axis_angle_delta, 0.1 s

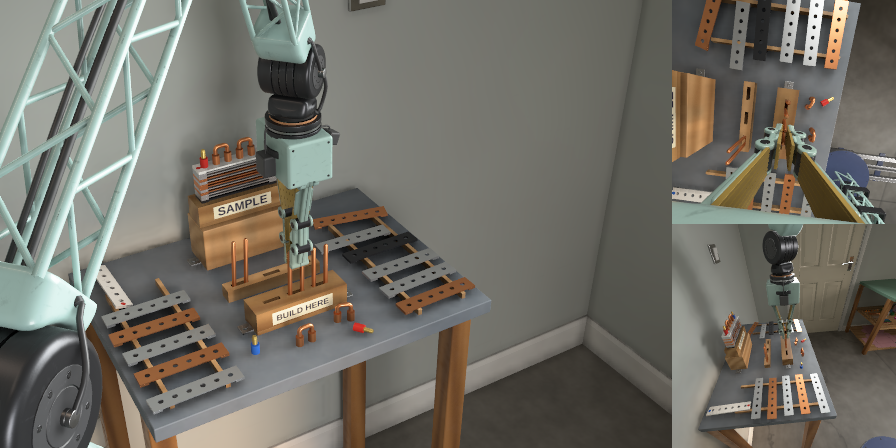R 552 -547 929, 0 2 -100, -100 0 0, 7. Base. Camera -597 18 1795, 74 -41 -53, -49 -87 -1

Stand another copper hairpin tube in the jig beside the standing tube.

position: 0.0 0.0 -0.8; rotation: -0.97 -0.25 0.01 0.3; gripper: 0.0
base: 0.0 0.0 0.0
